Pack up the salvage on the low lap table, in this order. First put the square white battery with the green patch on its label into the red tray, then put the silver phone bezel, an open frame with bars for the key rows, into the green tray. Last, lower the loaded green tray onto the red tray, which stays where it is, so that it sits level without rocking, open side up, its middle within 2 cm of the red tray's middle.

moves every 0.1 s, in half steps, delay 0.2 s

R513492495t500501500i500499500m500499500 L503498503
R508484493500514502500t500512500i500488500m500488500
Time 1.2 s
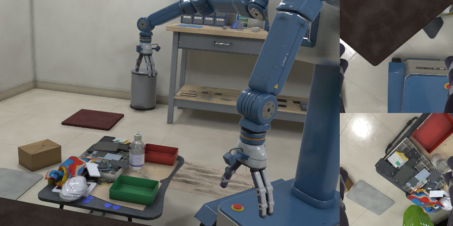C517 R475589711501600500554500416126t500425646i512574647m488574647e543499678 L554612457500600500446500584126t500575645i512426647m488426647e588480478

R501480488500534502500 L502498500
R495474485499556504500t500511499i500490499m500490499
R490468479499574506500t500507499i500490499m500490499
R487464477497586505500t500506500i500489500m500489500
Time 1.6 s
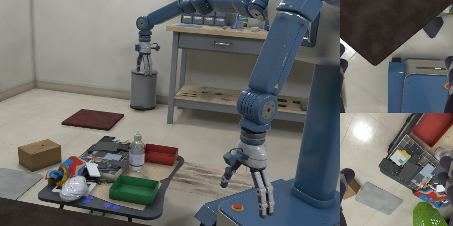C517 R473587710500600500538500408109t500436646i512562647m488562647e541498677 L554612457500600500446500584126t500575645i512426647m488426647e588480478

R487464477495592505500t500506500i500488500m500488500
R489464477495592505500t500506500i500488500m500488500
R489464477493592505500t500507500i500495500m500495500
R490466479491592504500t500508500i500495500m500495500
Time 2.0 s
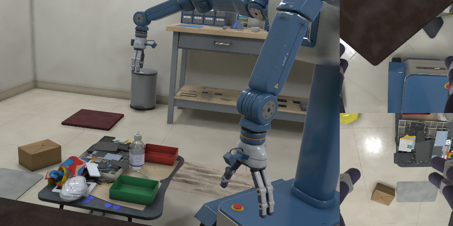C517 R467582706496600499475498403089t500444646i512550647m488550647e541496677 L554612457500600500446500584126t500575645i512426647m488426647e588480478

R492468480491592504500t500509500i500496500m500496500
R492470480491590504500t500498500i500498500m500498500
R494470480491592504500t500511500i500488499m500488499
R496470483489590504500t500503500i500499500m500499500
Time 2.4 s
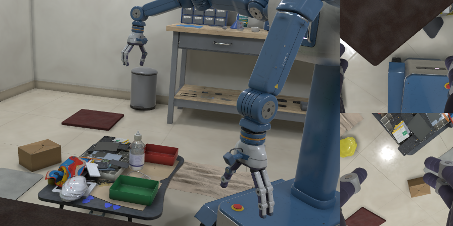C517 R461576702491600497419491442073t500453646i512544647m488544647e539493676 L554612457500600500446500584126t500575645i512426647m488426647e588480478

R497472485487590503500t500504500
R499474485487592503500
R499474485485594503500
R501476488483592502500
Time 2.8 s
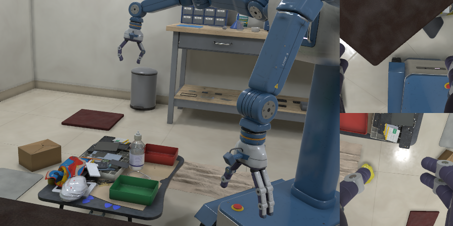C517 R456572700487599496401488507067t500456646i512541647m488541647e539492675 L554612457500600500446500584126t500575645i512426647m488426647e588480478

R502478490484590500500
R502478490484592500500
R502480490484590500500
R504482491481588502500
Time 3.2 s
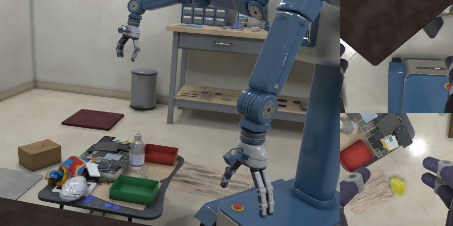C517 R453568698483598494435493576068t500456646i512542647m488542647e539490675 L554612457500600500446500584126t500575645i512426647m488426647e588480478

R506482493479588502500
R506482493482582500500
R508484493484570499500
R510486494485558501500
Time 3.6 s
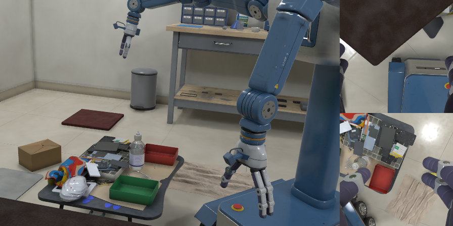C517 R450565697479597493494506600068t500456646i512542647m488542647e539489675 L554612457500600500446500584126t500575645i512426647m488426647e588480478

R511488494489546502500
R513490497494528501500
R515492497496512499500
hold
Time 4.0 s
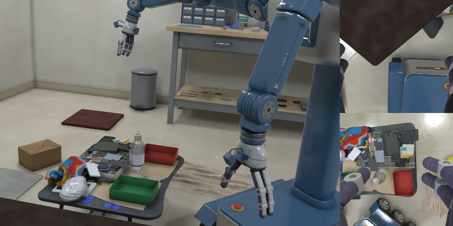C517 R449564696476597493528514595068t500456646i512542647m488542647e539489675 L554612457500600500446500584126t500575645i512426647m488426647e588480478

hold
R517492498502498502500
hold
hold
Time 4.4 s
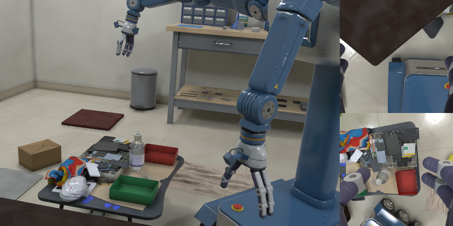C517 R448564696477597492529515594068t500456646i512542647m488542647e539489675 L554612457500600500446500584126t500575645i512426647m488426647e588480478

R517494496
R517496496
R517500498e485496484 Le497530497
R517502498e485500484 L503496503
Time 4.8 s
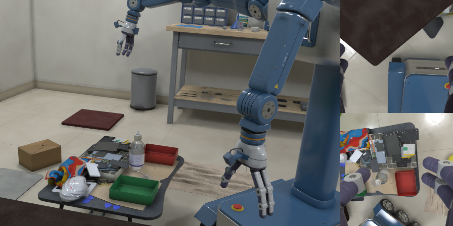C517 R448564696476597493529514595068t500456646i512542647m488542647e539489675 L554612457500600500446500584126t500575645i512426647m488426647e588480478

R517504498e487502485
R517504496e487502485 Le496530499
R517508496e487506485 Le497532497
R517510498e485508484 Le498532498
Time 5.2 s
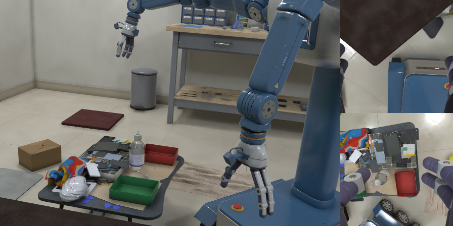C517 R448567696476597493529514595068t500456646i512542647m488542647e539492675 L554612457500600500446500584126t500575645i512426647m488426647e588480479

R517514498e485510484 Le498532498
R517514498e487512485 Le498532500
R517518496e487516485 Le498532500
R515520495e487518485 L502496500e498532500
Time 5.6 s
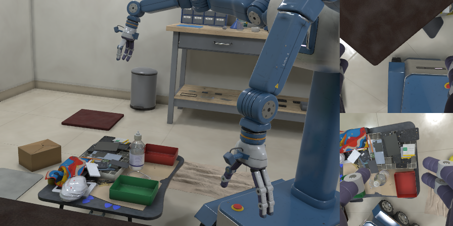C517 R448571696476597492529514595068t500456646i512542647m488542647e539495675 L554612457500600500446500584126t500575645i512426647m488426647e589481479

R515522497e485518484 Le498532500
R517524498e487520485 Le498534500
R517524498e487522487 Le500534500
R517528498e487526485 Le500536500
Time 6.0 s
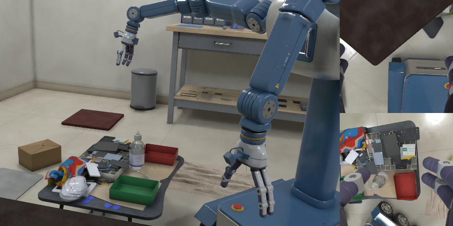C517 R448577696476597492529514595068t500456646i512542647m488542647e539501675 L554612457500600500446500584126t500575645i512426647m488426647e590481480

R515528497e487528485 L502498502e500536500
R515530497e487528485 Le500536500
R515532497e487530485 Le500538500
R515534497e487532487 Le502538500
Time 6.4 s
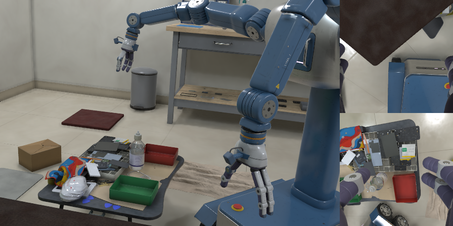C517 R449586696476597492529514595068t500456646i512542647m488542647e539511675 L554612457500600500446500584126t500575645i512426647m488426647e593483482

R515534495e488534487 Le502538500
R515536495e487532487 Le502538500
R515538497e487532485 Le500540500
R515536499e485532484 Le500540500
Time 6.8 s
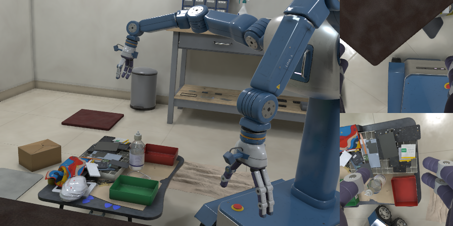C517 R449595696476597492529514595068t500456646i512542647m488542647e539520675 L554612457500600500446500584126t500575645i512426647m488426647e596486484

R515538497e487534485 Le500540500
R513540497e485534484 Le500540500
R513540497e485534484 Le500542500
R513538497e487536487 Le500542500
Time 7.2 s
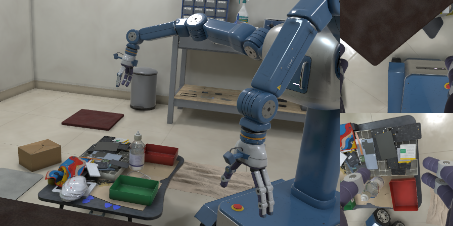C517 R449605696476597493529514595068t500456646i512542647m488542647e538528674 L554612457500600500446500584126t500575645i512426647m488426647e600489486

R513538497e488536487 Le500544500
R513538497e488536487 Le498544500
R513538497e488536487 Le498544500
R513536497e488536487 Le498544498
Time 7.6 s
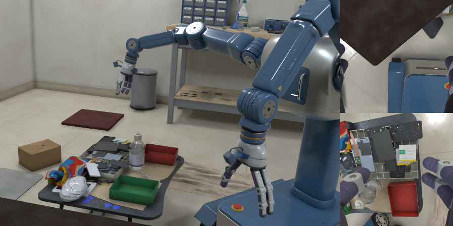C517 R449613696476597493529514595068t500456646i512542647m488542647e538536674 L554612457500600500446500584126t500575645i512426647m488426647e602491488

R513536497e488536487 Le498546498
R513536497e488536487 Le498546498
R513536499e490536490 Le497546497
R513538499e488536487 Le497546497
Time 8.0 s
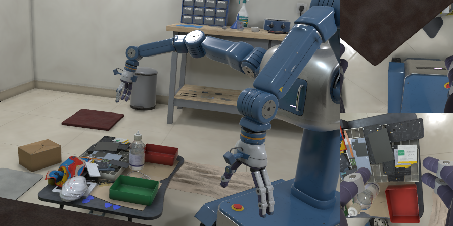C517 R449624696476597493529514595068t500456646i512542647m488542647e538547674 L554612457500600500446500584126t500575645i512426647m488426647e607497491

R513538497e490536490 Le495548497
R511538496e490536490 Le495548497
R511536496e488536487 Le495548497
R513538499e490538490 Le495548497
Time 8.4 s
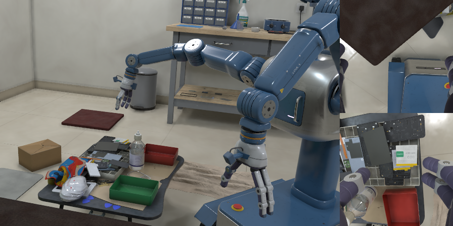C517 R449632696476597493529514595068t500456646i512542647m488542647e538554674 L554612457500600500446500584126t500575645i512426647m488426647e610501493

R513536499e490536490 Le493548494
R511534496e490534490 Le491548494
R511532496e490534490 Le491548494
R511532496e492536490 Le491550494
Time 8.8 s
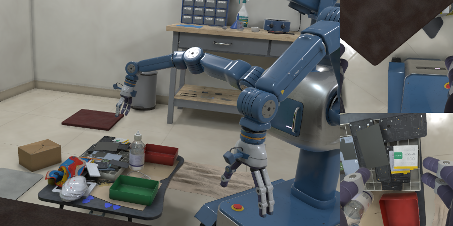C517 R449642696476597493529514595068t500456646i512542647m488542647e538565674 L554612457500600500446500584126t500575645i512426647m488426647e614508495

R511530498e493536492 Le491550494
R511528498e493534492 Le489550494
R511526498e492530492 L502500500e488546491
R511524498e492524490 Le486542491
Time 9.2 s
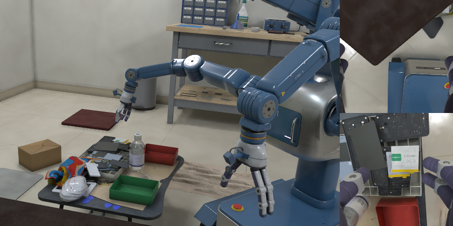C517 R449649696476597493529514595068t500456646i512542647m488542647e538572674 L554612457500600500446500584126t500575645i512426647m488426647e617513497

R511524496e492522490 Le484540490
R511522496e492520492 Le482538490
R511520498e492518492 Le482536488
R511518498e492518490 Le482536488
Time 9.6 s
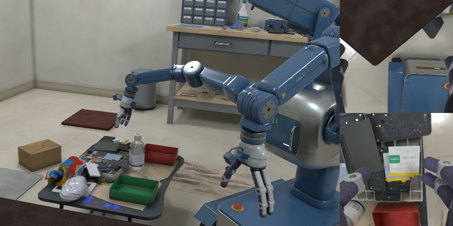C517 R449656696476597493529514595068t500456646i512542647m488542647e538581674 L554612457500600500446500584126t500575645i512426647m488426647e619520498

R509514498e492514490 Le482534488
R509512496e492510492
R511510496e492508492
R511508498e492506492
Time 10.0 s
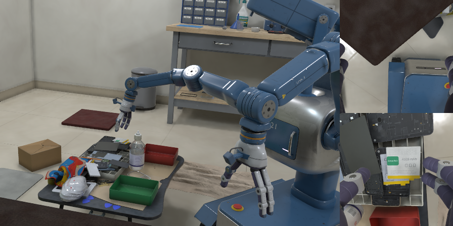C517 R449660696476597493529514595068t500456646i512542647m488542647e538584674 L554612457500600500446500584126t500575645i512426647m488426647e620523499

R511506498e492506492
R509504498
L502500502
hold
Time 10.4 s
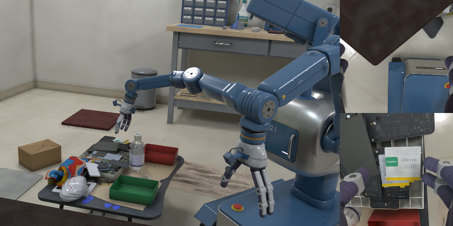C517 R449663696476597493529514595068t500456646i512542647m488542647e538587674 L554612457500600500446500584126t500575645i512426647m488426647e621525499

R511496496
hold
hold
R511518505500502500500
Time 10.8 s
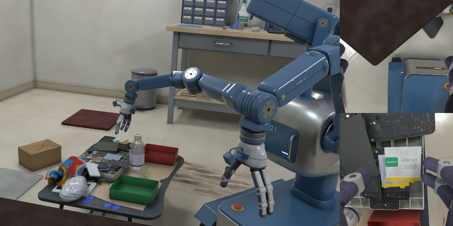C517 R449663696476597493529514595068t500456646i512542647m488542647e538587673 L554612457500600500446500584126t500575645i512426647m488426647e621525500

R512538511498502500500
R510544508
R507540504500500500500
R506530499
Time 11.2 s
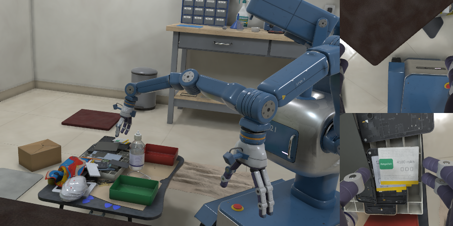C517 R449670698477597492530515594068t500456646i512542647m488542647e534589670 L554612457500600500446500584126t500575645i512426647m488426647e621525500

R507520497
R509508498
hold
Rt500501500
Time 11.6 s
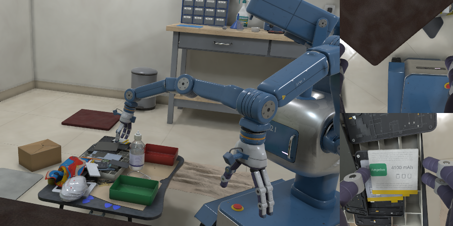C517 R449675698477597492530515594069t500456646i512542647m488542647e531592667 L554612457500600500446500584126t500575645i512426647m488426647e621525500

hold
Rt500505500i500495500m500495500
hold
Ri500495500m500495500
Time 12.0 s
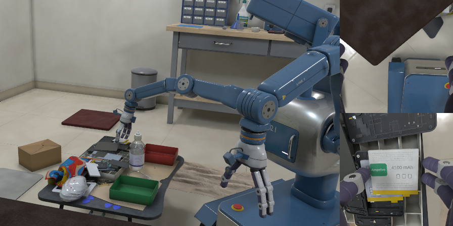C517 R449675698476597492530515594068t500456646i512541647m488541647e531592667 L554612457500600500446500584126t500575645i512426647m488426647e621525500

Rt500505500i500495500m500495500
Ri500495500m500495500
Rt500501500i500499500m500499500
Rt500506499i500496499m500496499
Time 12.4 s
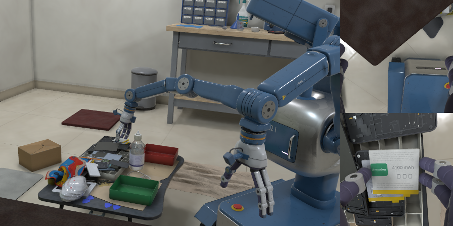C517 R449675698476597492530515594061t500458646i512537647m488537647e531592667 L554612457500600500446500584126t500575645i512426647m488426647e621525500

hold
Rt500507499
R507496497m500496500
Ri500496500
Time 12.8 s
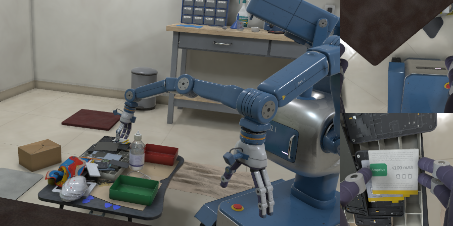C517 R449675698476597492530515594060t500459645i512536646m488536646e531592667 L554612457500600500446500584126t500575645i512426647m488426647e621525500

R509494498
R509492498
R507492497t500507500i500495500m500495500
R507492497t500507499i500494499m500494499
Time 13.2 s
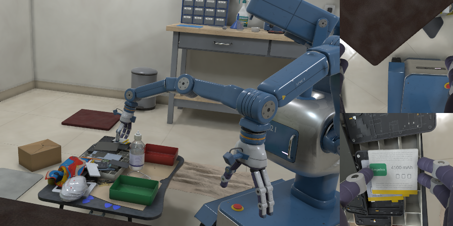C517 R449675698477597492530515594056t500462645i512535646m488535647e531592667 L554612457500600500446500584126t500575645i512426647m488426647e621525500

R507490495t500507499i500493499m500493499
R509486496t500508499i500494499m500491499
R509482498t500509499i500494500m500490499
R509482498t500510498i500494499m500490498
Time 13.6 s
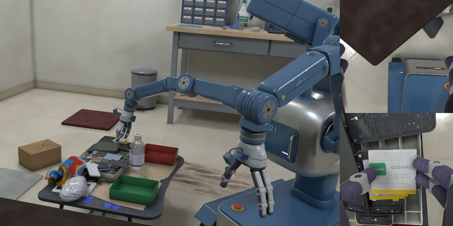C517 R449674698477597492530515594048t500465645i512529646m488533647e531592667 L554612457500600500446500584126t500575645i512426647m488426647e621525500

R507486495t500511498i500494499m500489498
R507492495t500512498i500493499
Rt500513497i500493498m500488497
Rt500514497i500492498
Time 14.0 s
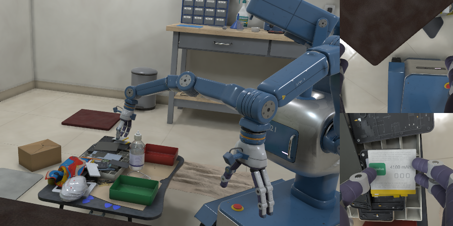C517 R449672698477597492530515594048t500465645i512528646m488532647e533590669 L554612457500600500446500584126t500575645i512426647m488426647e621525500

hold
Rt500516497i500491498m500487498
R509494498
R511492496
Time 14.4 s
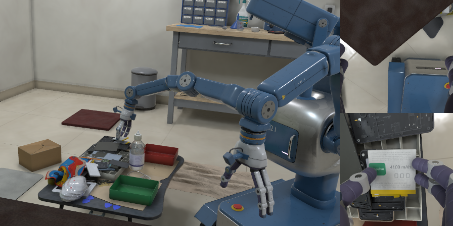C517 R449672698477597492530515594048t500465645i512528646m488532646e533590668 L554612457500600500446500584126t500575645i512426647m488426647e621525500

hold
R509494498500500500500
hold
hold
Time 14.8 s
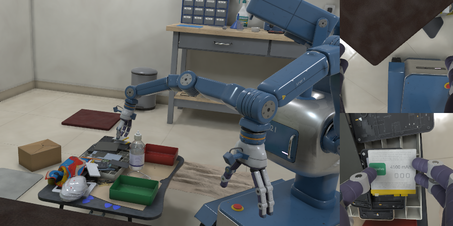C517 R450671698477597492530515594048t500465645i512528646m488532647e533590669 L554612457500600500446500584126t500575645i512426647m488426647e621525500

R507492495 L502496500
R507486495 L502490500
R509478498e490486488 L502482500e477502485
R509470498e488476487 L504474501e477488485
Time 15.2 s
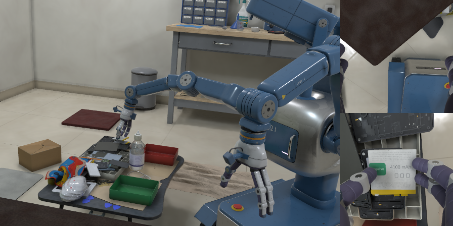C517 R449671698477597492530515594048t500465645i512528646m488532647e533590669 L554612457500600500446500584126t500575645i512426647m488426647e621525500

R509462496e488466487 L504466501e475480484
R509456496e490462490 L502458502e477476485
R509448498e492458490 L502450502e476474487
R511442498e493454492 L502446500e478474487
